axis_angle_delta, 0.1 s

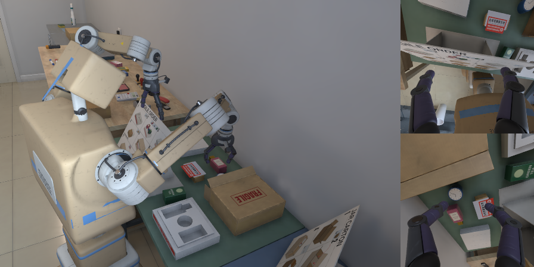R 502 -155 972, 3 15 -99, -84 53 6, 72, tips 0 -46 146, 0 43 147. L 364 131 1127, 0 0 -100, 0 -100 0, 126, tips 0 75 146, 0 -74 147. Base. Camera -251 -855 1684, 59 64 -50, 76 -65 5

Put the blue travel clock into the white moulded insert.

right position: 3.1 0.6 -3.6; rotation: 0.14 -0.22 0.96 13.5; gripper: 7.3; thumb: 0.0 0.1 0.0; index: 0.0 0.1 0.0
left position: 0.0 0.0 0.0
base: 0.0 0.0 0.0
